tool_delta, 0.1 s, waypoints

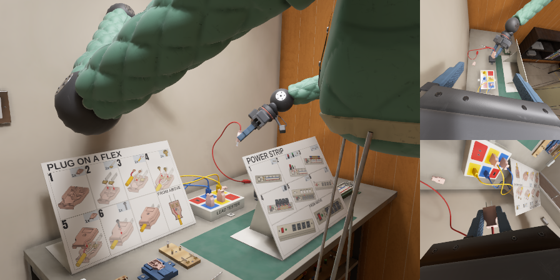R 117 261 1258, -74 66 -13, -7 -28 -96, 27. L -128 -11 1157, 66 62 42, 55 -2 -84, 110. Base. Camera 517, 0 21 98, 100 0 0

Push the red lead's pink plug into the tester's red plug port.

R520509523485505457473 L500500500500499500500 B500500500
